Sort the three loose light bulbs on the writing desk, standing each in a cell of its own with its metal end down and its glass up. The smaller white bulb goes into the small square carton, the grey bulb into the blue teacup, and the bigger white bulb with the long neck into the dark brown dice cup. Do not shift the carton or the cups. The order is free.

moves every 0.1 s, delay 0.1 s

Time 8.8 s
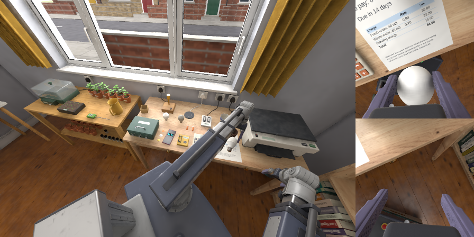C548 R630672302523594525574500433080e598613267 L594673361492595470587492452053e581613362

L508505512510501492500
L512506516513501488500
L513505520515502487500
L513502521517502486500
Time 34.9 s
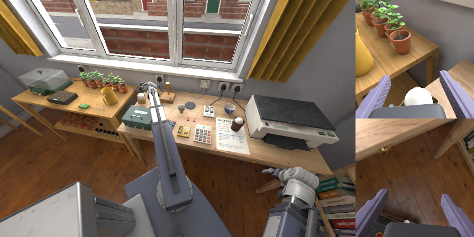C548 R630671302524593526574500433080e598613267 L415642467438546564572500570073e461613403

R500469499e499475499 L501471499e501475500
R500469500e499475499 L501471499e501475499
R500470500e500476500 L501472499e500476500
R501471500e501476500 L501472500e500476500
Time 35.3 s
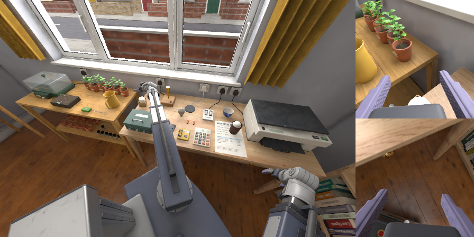C548 R629671302524593526574500433080e598613267 L415642467438546564572500570073e462613403

R501474499e502475501 L501475499e499475501
R501479499e503479502 L500480499e499479501
R501487499e502487501 L500488499e499487501
hold
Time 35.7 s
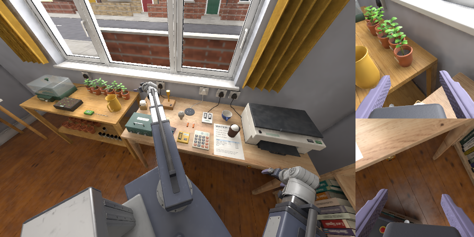C548 R630672302523594525574500433080e599613267 L415643467438547563572500570073e461613404

hold
hold
hold
L508502495498501499507
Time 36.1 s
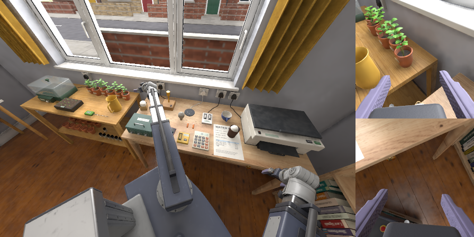C548 R630672302523594525574500433080e599613267 L415643467439548563572500570073e461613404

L518507491495502498500
L534515483491505497500
L545520477488507496500
L553524473486509494500
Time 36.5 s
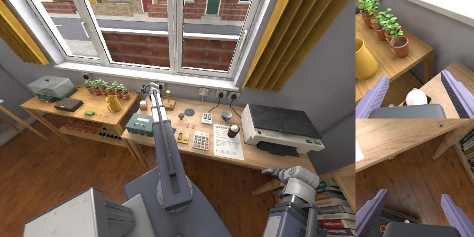C548 R630672302523594525574500433080e599613267 L424647463443554561575504567080e465613401

L555524472486510494500
L556523473486511494500
L556522473486511494500
L557521473486512494500
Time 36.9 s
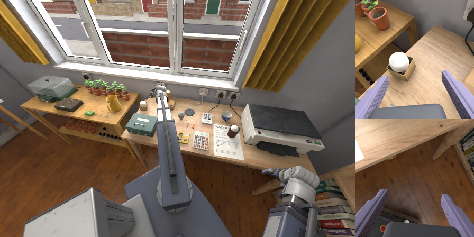C548 R630672302523594525574500433080e599613267 L445656453455569557583509555080e476613394

L557520472487514494500
L557518471487515494500
L557516471488515494500
L557515471488515494500
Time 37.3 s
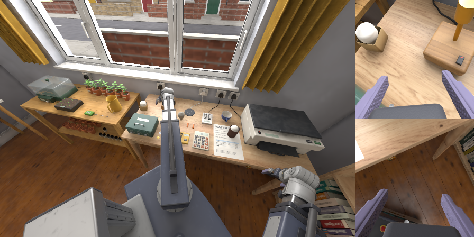C548 R630672302523594525574500433080e599613267 L467664443471581550592510537080e487613387

L556514470488516494500
L557513469489517494500
L556511468489517494500
L551508469491516494500
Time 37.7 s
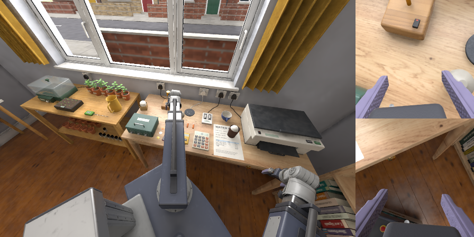C548 R630672302523594525574500433080e599613267 L489669432488590542599507515080e496613381

L544506473492515494500
L532504480494511496500
L520502487496507497500
L510501493
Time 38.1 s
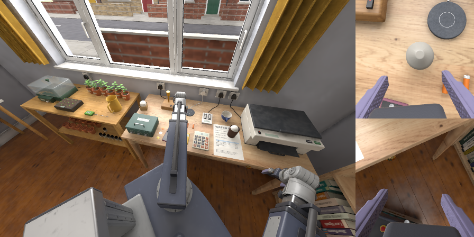C548 R630672302523594525574500433080e599613267 L505672423500594534600501497080e503613376

hold
hold
L500499500500500500500
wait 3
L500499500
hold
hold
R500502500 L500502500
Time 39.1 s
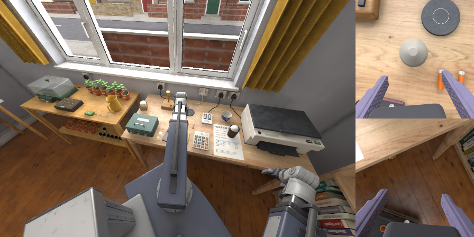C548 R630672302523594525574500433080e599613267 L506672422502594533600500495080e504613376

R500508500e500509500 L500508500e500509500
R500517500e500517500 L500517499e500517501
R500524499e501523501 L501524499e500523501
R500527499e501525501 L501527499e500525502
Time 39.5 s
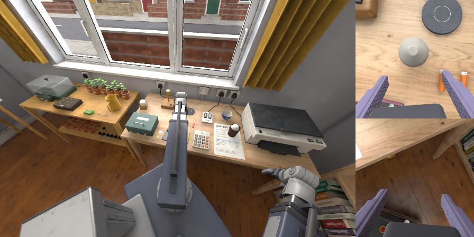C548 R630672302523594525574500433080e599612268 L506672422502594533600500495080e504612376

R501525500e501525500 L501525500e500525501
R501519500e500520499 L500519500e500520500
Re500511499 Le500511500
R500501499 L500501499
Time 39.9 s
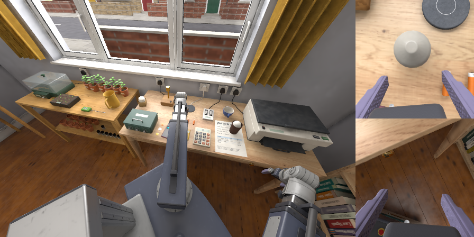C548 R630672302523594525574500433080e599612268 L506672422502594533600500495080e504612376

hold
hold
hold
L501500503
L501500508
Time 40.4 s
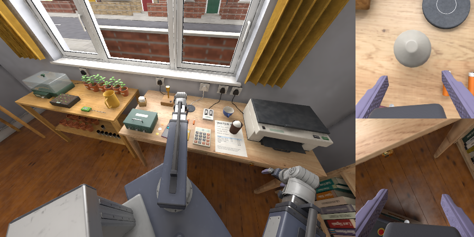C548 R630672302523594525574500433080e599613268 L506672422502595533600500495080e504613376

L501500514
L501500519500500500500
L502500521
L502500519500500500471
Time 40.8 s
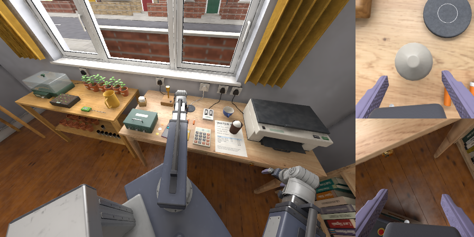C548 R630672302523594525574500433080e599613268 L507672428502595532600500495080e504613381

L502500514
L501500508
hold
L500499501
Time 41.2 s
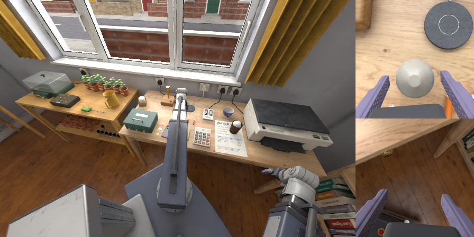C548 R630672302523594525574500433080e599613267 L507672433502595532600500495072e505613387

hold
hold
L500500499500500500492
hold
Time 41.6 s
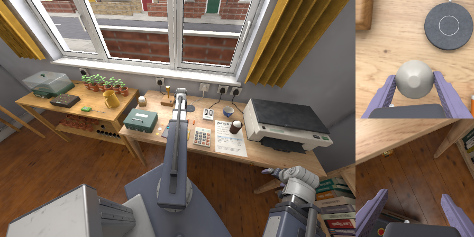C548 R630672302523594525574500433080e599613267 L507672433502595532600500495055e504613388

hold
L501499500500500500504
R500495500e500496500 L501495500e501496500
R500488500e500489500 L501487500e501489500
R501478500e499481499 L500478499e500481498
R501471499e498476497 L500470499e500476497
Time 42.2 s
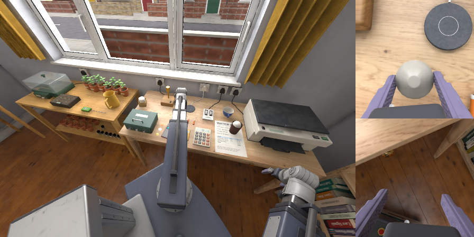C548 R629672302523594525574500433080e598613267 L507672433502595532600500495055e504613388

R501467499e497475496 L500466499e500475495
R500469499e498475497 L501468500e500475497
R500469499e499475498 L501468500e500475498
R500471500e500476499 L501470500e501476500
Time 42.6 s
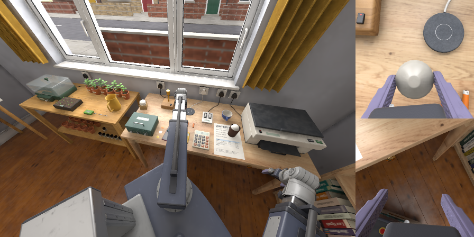C548 R630671302524593526574500433080e598613267 L507672433502594533600500495055e504613387

R500474500e502475502 L500474499e500475502
R500482500e502482502 L500481499e500482503
hold
hold
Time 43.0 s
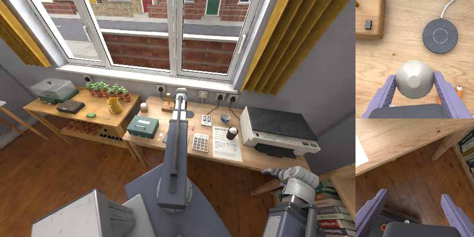C548 R629672302523594525574500433080e598613267 L507672433502595532600500495055e505613388

hold
R501500499 L509499500500502500500
L520499500500504500500
L538499501500507501500
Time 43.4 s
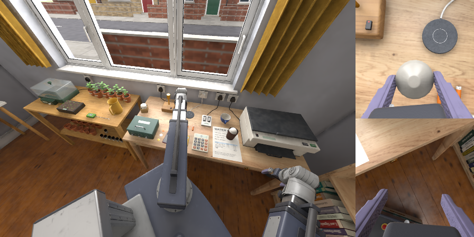C548 R630672302523594525574500433080e599613268 L508672433502595532600500494055e505613388

L552499502500509500500
L561499502500511500500
L562499502500511500500
L561499501501511500500
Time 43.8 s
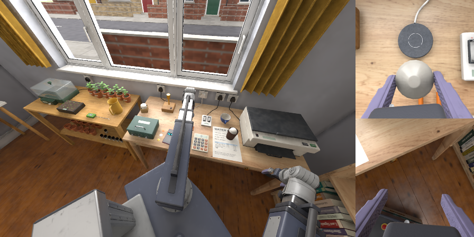C548 R630672302523594525574500433080e599613268 L526672434505595531599500483055e518613390

L561499501501511499500
L561499501500510499500
L562499501500510499500
L562499501500510500500
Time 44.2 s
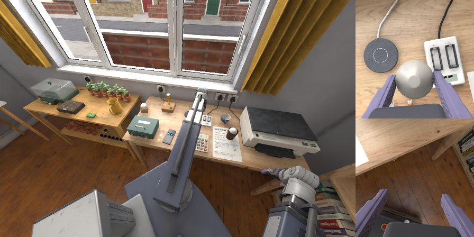C548 R630672302523594525574500433080e598613267 L549672435509595531595500469055e536613392

L561498501500510500500
L561498501500509500500
L561498500500509499500
L561498500500508499500
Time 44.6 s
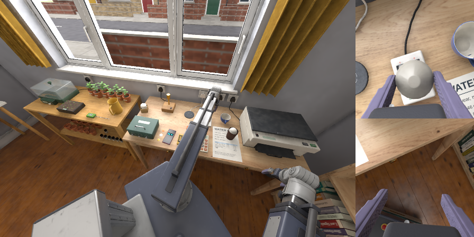C548 R630672302523594525574500433080e598613267 L573672436513595529590501457055e554613395

L560499500500508500500
L556499500500507500500
L549499500500507500500
L537498500500505499500
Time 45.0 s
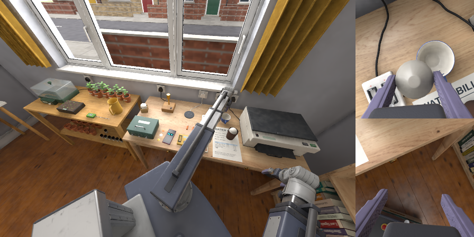C548 R630672302523594525574500433080e598613267 L596672437516595528585501448055e573613398

L524498500500503499500
L511498500
hold
hold
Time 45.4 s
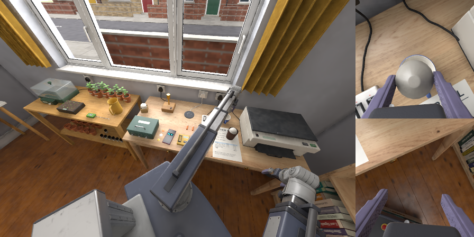C548 R630672302523594525574500433080e598613267 L607672437518595527583500444055e582613400

hold
R500501500 L500501499
R500507500e500508500 L500507499e501508500
R500516499e500516500 L500516499e501516501
R500525499e501523501 L500525500e502523502
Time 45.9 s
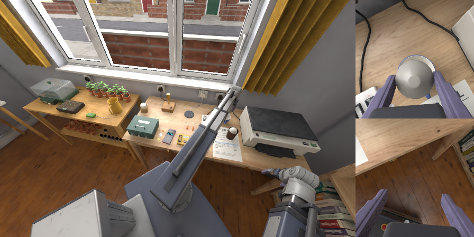C548 R630672302523594525574500433080e598612268 L607672437518595527583500444055e582612400

R500530499e502525502 L500530500e503525503
R500531500e503525503 L500531500e503525503
R500529500e501525501 L500529499e501525502
R500527500e500525499 L500527499e500525500
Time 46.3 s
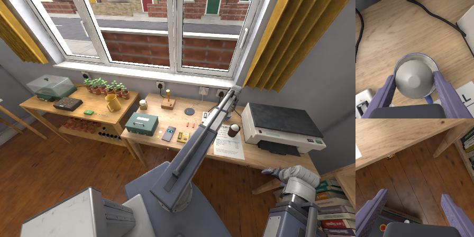C548 R630672302522595524574500433080e599612268 L607673437517595525583500444055e582612400

R500521499e497523497 L500521499e498523497
R500512499
hold
hold
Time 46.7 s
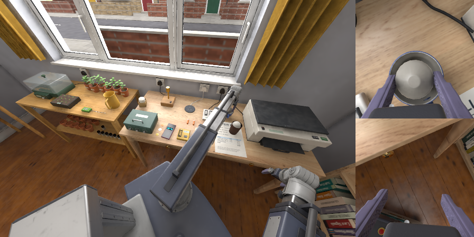C548 R630672302523594525574500433080e598613267 L607672437518595527583500444055e582613400

hold
hold
L500500500500500500518
hold
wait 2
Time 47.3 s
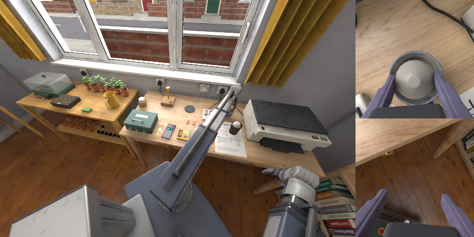C548 R630672302523594525574500433080e598613267 L607672437518595527583500444055e582613400

hold
hold
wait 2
R499497500 L500497499
R499492500e500493500 L500492499e500493500
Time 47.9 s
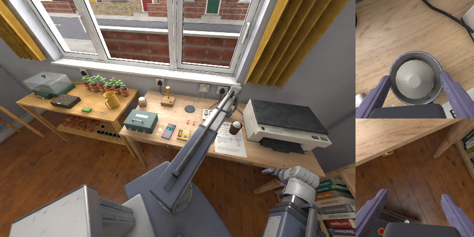C548 R630672302523594525574500433080e598613267 L607672437518595527583500444073e582613400

R500484499e500485500 L500484499e500485500
R500476499e500479498 L500476500e500479499
R500470499e498475497 L500470500e499475498
R500467500e497475496 L500467499e498475496
